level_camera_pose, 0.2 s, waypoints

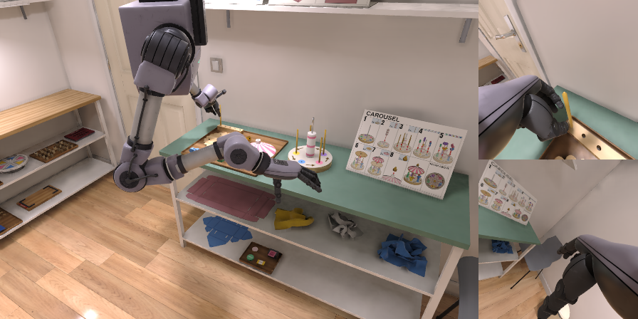R 147 579 752, 36 92 -12, 93 -35 13, 96, tips 15 -12 123, 26 105 124, 5 106 125, -16 106 122, -40 102 103. L -158 772 1801, 31 94 16, 48 -1 -88, 26, tips 15 -26 124, 22 -67 126, 5 -67 126, -11 -40 66, -27 -37 60. Base. Camera 885, -2 52 85, 100 4 0
R537645438536592488593465513096t500500500i500500500m500500500r500500500l500500500 L460693700531594516548499412026t500500500i500500500m500500500r500500500l500500500 B500500500

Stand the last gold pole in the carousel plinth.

L461696701r500500499l500499500
